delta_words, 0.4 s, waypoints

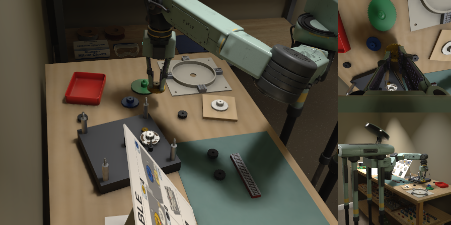R 10 616 896, 0 100 -1, 100 0 2, 17. Base. Camera 703, 5 63 78, 100 -7 0

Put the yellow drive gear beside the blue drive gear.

R down 56 away 8 tipaway 0 close 17 B500500500
